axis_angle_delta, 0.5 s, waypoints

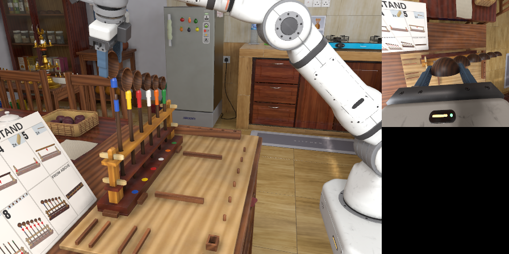R 733 40 400, 23 -32 -92, -9 -95 31, 65. Base. Camera 393 785 542, 17 -92 -36, -98 -18 -1

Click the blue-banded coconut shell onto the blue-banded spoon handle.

position: -0.2 -0.1 -2.6; rotation: -0.52 -0.85 0.01 1.0; gripper: 5.5
base: 0.0 0.0 0.1
